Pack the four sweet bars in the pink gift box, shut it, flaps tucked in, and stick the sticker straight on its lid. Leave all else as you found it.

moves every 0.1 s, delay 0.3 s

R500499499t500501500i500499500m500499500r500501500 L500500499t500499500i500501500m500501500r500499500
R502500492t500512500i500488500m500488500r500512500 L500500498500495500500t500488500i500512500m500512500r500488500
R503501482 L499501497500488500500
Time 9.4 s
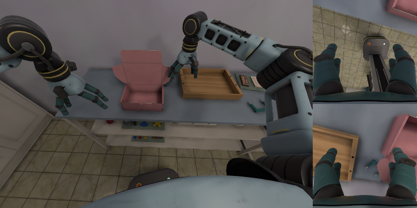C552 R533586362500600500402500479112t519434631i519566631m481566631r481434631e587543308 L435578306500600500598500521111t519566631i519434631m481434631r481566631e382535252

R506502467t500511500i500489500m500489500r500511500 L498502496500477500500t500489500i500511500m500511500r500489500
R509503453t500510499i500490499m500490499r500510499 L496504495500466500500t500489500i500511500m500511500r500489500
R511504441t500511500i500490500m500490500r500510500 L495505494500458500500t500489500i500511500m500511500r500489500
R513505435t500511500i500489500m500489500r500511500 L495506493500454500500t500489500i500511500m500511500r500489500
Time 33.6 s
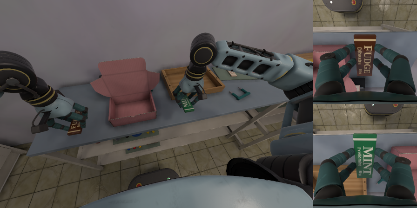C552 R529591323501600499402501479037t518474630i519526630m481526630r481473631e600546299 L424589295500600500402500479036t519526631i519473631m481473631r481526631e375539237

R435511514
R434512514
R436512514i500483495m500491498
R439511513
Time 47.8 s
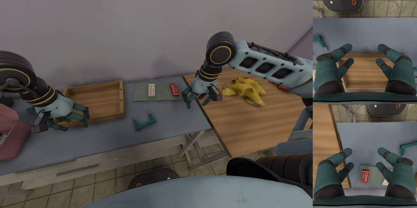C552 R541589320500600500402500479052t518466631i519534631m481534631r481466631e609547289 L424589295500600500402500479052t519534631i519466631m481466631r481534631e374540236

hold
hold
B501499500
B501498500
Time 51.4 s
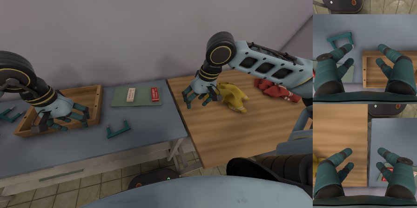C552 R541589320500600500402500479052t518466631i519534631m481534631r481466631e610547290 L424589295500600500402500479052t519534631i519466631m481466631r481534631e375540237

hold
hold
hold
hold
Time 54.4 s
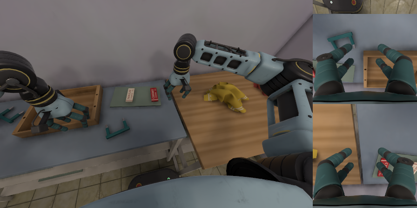C552 R521596339501600498402500483054t518465631i519535631m481535631r481465631e590548307 L424589295500600500402500479052t519534631i519466631m481466631r481534631e375540237

R458515540
R465513533502502500500
R474510524502502500500
R486505513
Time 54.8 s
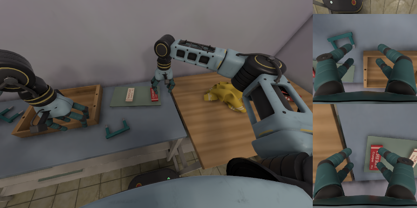C552 R508601353500600498401500486054t518465631i519535631m481535631r481465631e570549314 L424588295500600500402500479052t519534631i519466631m481466631r481534631e375540236

hold
hold
R501500500
hold
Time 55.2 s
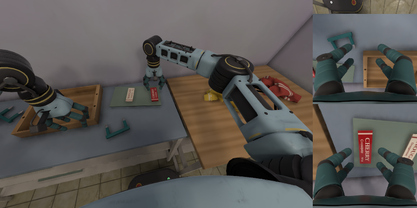C552 R496606364501600498401500488054t518465631i519535631m481535631r481465631e555551315 L424588295500600500402500479052t519534631i519466631m481466631r481534631e375539236

hold
R501510499
R501520499
R501528499
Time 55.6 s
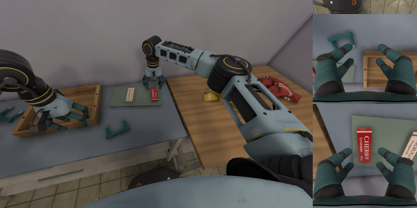C552 R495606364500600500401500489054t518465631i519535631m481535631r481465631e554551316 L424588295500600500402500479052t519534631i519466631m481466631r481534631e375540236

R501529499
R501525498
R502520498
R501517498
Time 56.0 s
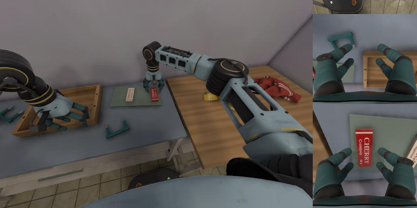C552 R495613365500600500401500489054t518465631i519535631m481535631r481465631e554554316 L424588295500600500402500479052t519534631i519466631m481466631r481534631e375540236

R501514499
R501509499
hold
hold
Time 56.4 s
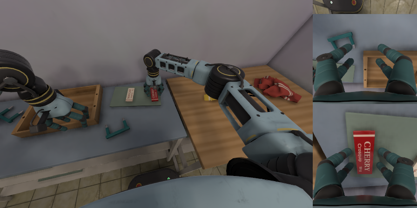C552 R495620364500600500401500489054t518465631i519535631m481535631r481465631e554558315 L424588295500600500402500479052t519534631i519466631m481466631r481534631e375540236

R501500499
hold
hold
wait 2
R502500500e498496500
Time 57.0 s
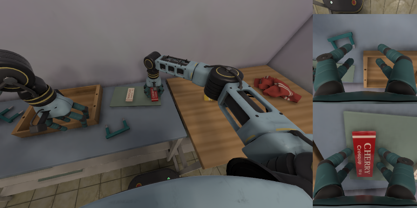C552 R495622364500600500401500489054t518465631i519535631m481535631r481465631e554559315 L424588295500600500402500479052t519534631i519466631m481466631r481534631e375540236

Re498496500
hold
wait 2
Rt500512500i500488500m500488500r500512500 Lt500501500i500499500m500499500r500501500
hold
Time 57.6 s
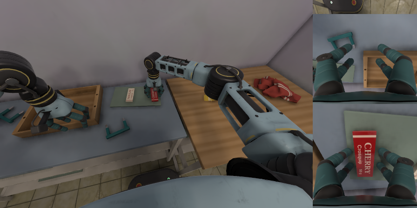C552 R496623365500600500401500488054t518465631i519535631m481535631r481465631e554559315 L424589295500600500402500479052t519534631i519466631m481466631r481534631e375540236

Rt500505500i500495500m500495500r500504500
Rt500504499i500492498m500492498r500506499
Rt500507498i500486497m500487497r500512497
Rt500511497i500481495m500482495r500518495
R501493499 L504501504
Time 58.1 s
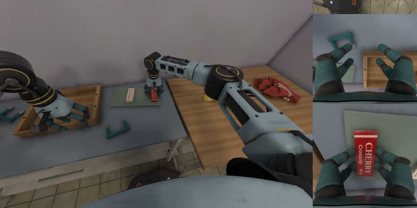C552 R496623365500600500401500489040t518473631i519529632m481529632r481472631e554558315 L424589295500600500402500479053t519535631i519465631m481465631r481535631e375540236

R501481499 L509503514500501500500
R502467499m500484496r500516496 L515507527500503500500
R503455498 L522510540500504500500
R509451491 L526513549501504500500
R520452481500499500500 L529514554501504500500
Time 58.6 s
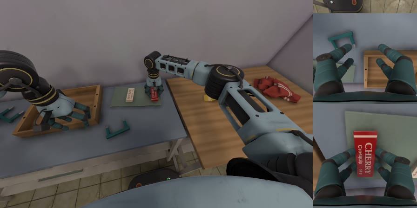C552 R496621365500600500401500489037t518475631i519527631m481527631r481474631e554558315 L425589296500600499402500480053t519535631i519465631m481465631r481535631e376539238

R533460469500498500500 L529515555502505500500
R544470458500497500500e560488490 L530515555502505500500
R551478451499497500500e564489484 L530515555502505500500
R554482447499497500500 L530514555502505500500e544505546
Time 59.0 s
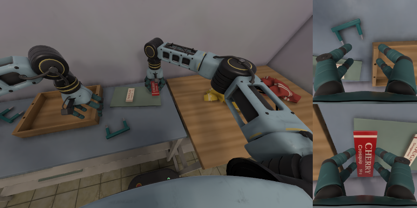C552 R497607363500600500401500488037t518475631i519527631m481527631r481474631e560551315 L431593309500600499401500483053t519535631i519465631m481465631r481535631e383537255

R555484446498497500500 L530515555502505500500e548507543
R555484446498497499500 L529514556502505500500
R553485448498497499500 L529515555502505500500
R551486450498497499500 L527514553502504500500
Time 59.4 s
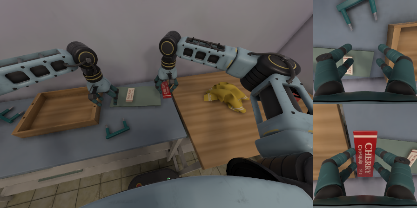C552 R514596347499600502401500485037t518475631i519527631m481527631r481474631e582547310 L442599331500600498401500490053t519535631i519465631m481465631r481535631e395538271

R544488456498497499500 L524513546502504500500
R534490465 L519510536
R522493477 L513506524503502500500
R511496487
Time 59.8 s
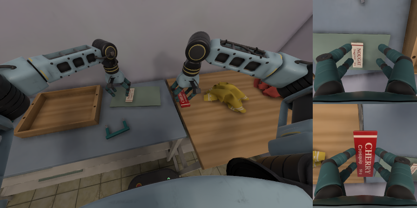C552 R532591329499600502402499481037t518475631i519527631m481527631r481474631e602547298 L452604350500600498400500496053t519535631i519465631m481465631r481535631e414542285

L501501505
hold
L499500499
hold
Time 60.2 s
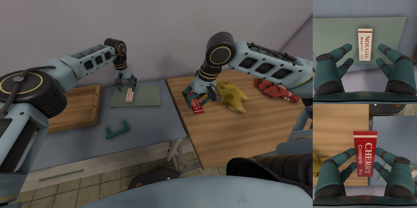C552 R541589321499600501402500480037t518475631i519527631m481527631r481474631e610547289 L457606360500600499400500498053t519535631i519465631m481465631r481535631e429547289

hold
hold
hold
R498499499
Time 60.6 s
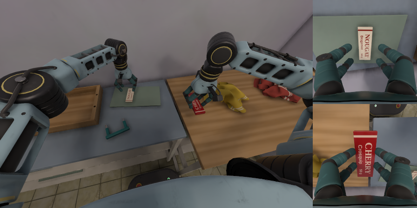C552 R542589320500600500402500480037t518475631i519527631m481527631r481474631e610547289 L457607361500600500400500499053t519535631i519465631m481465631r481535631e429547289

L499499498
R498499499
hold
hold
hold
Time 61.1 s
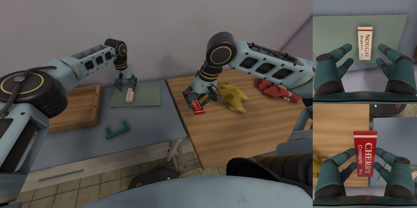C552 R541589320500600500402500480037t518475631i519527631m481527631r481474631e610547289 L457607361500600500400500499053t519535631i519465631m481465631r481535631e429547289

L499510498
L499521497
L499528497
L500529497
L500525498
L500521498
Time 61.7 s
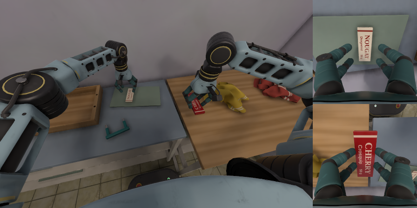C552 R541589320500600500402500480037t518475631i519527631m481527631r481474631e610547289 L457610361500600500400500499053t519535631i519465631m481465631r481535631e429548290

L499517498
L499514498
L499509499
L499504499
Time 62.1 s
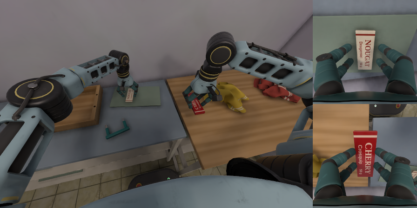C552 R541589320500600500402500480037t518475631i519527631m481527631r481474631e610547289 L457619361500600500400500499053t519535631i519465631m481465631r481535631e429553290

hold
hold
hold
Lt500488500i500512500m500512500r500488500
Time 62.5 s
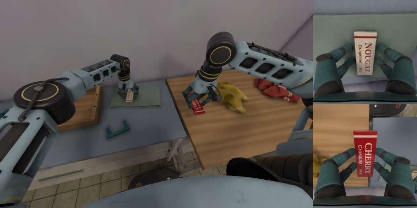C552 R541589320500600500402500480037t518475631i519527631m481527631r481474631e610547289 L457623361500600500400500499053t519535631i519465631m481465631r481535631e430555290

Lt500497500i500505500m500505500r500495500
Lt500496500
Lt500495500i500505500m500505500r500495500
Lt500495500
Lt500495500
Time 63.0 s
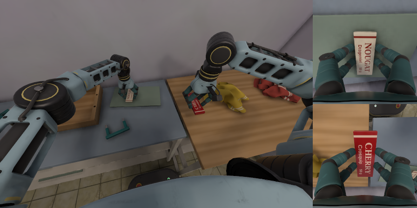C552 R541589320500600500402500480037t518475631i519527631m481527631r481474631e610547289 L457623361500600500400500499041t519529631i519471631m481471631r481529631e430555290

Lt500498499i500505499m500505499r500496499
Lt500494498i500511497m500511497r500489497
Lt500489497i500518495m500517495r500483495
Lm500517495r500483495
L499493498i500517495
L499482498
L499468498
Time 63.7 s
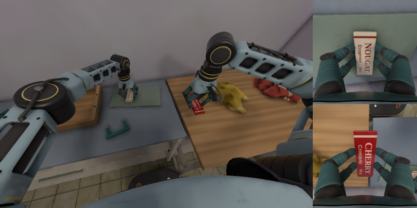C552 R541589320500600500402500480037t518475631i519527631m481527631r481474631e610547289 L457623361500600500400500499037t519527631i519473631m481473631r481527631e430555290

L499457497
L496452490
L489453478500499500500
L481460462499497500500
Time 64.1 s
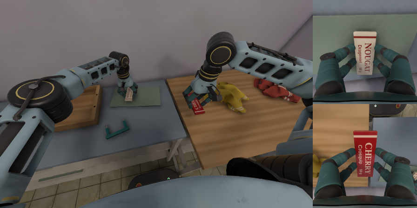C552 R541589320500600500402500480037t518475631i519527631m481527631r481474631e610547289 L457618361500600500400500499036t519526631i519473631m481473631r481526631e429552289

L473471448499495500500
L468480439499495500500
L467485434499494500500
L467486433499494500500
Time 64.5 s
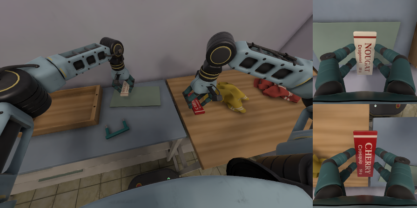C552 R541589320500600500402500480037t518475631i519527631m481527631r481474631e610547289 L454603355500600501400500497036t519526631i519473631m481473631r481526631e418543286

L467487433498494500500
L466487434498495500500
L466487434498494500500e460498445
L467488435498494500500e465501443
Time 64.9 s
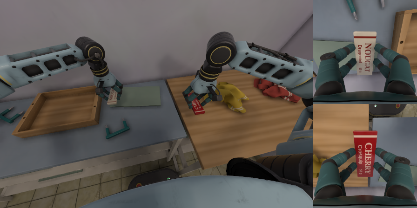C552 R541589320500600500402500480037t518475631i519527631m481527631r481474631e610547289 L444596334499600502400500490036t519526631i519473631m481473631r481526631e397537272

L469488438498494500500
Ri500484496r500517495 L474490446498496500500
R500499499 L480492458498497500500
L487495473498498500500
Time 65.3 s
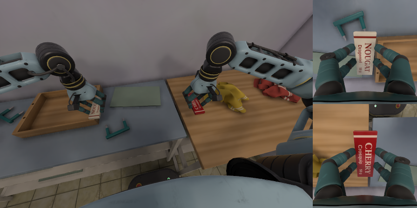C552 R541589320500600500402500480037t518475631i519527631m481527631r481474631e610547289 L432592312500600502401500484036t519526631i519473631m481473631r481526631e382536253

L494498486
hold
hold
hold
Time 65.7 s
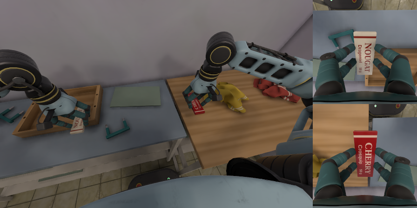C552 R541589320500600500402500480037t518475631i519528631m481527631r481474631e610547290 L425589297500600501402500480036t519526631i519473631m481473631r481526631e375539238

hold
hold
L500499499
hold
hold
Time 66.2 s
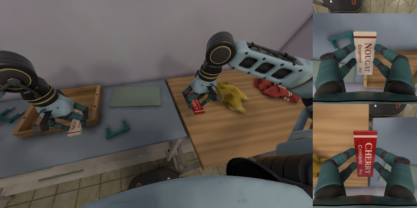C552 R541589320500600500402500480037t518475631i519528631m481527631r481474631e610547290 L424589295500600500402500479036t519526631i519473631m481473631r481526631e375540237

B500501500
B499505500
B499511500
B499517500
B498522500
B497528500
B496533500
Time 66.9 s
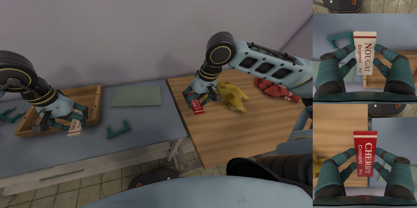C552 R541589320500600500402500480037t518475631i519528631m481527631r481474631e609547289 L424588295499600500402499479036t519526631i519473631m481473631r481526631e374540237

B496538500
L499500499 B496543500
B496547500
B495551500
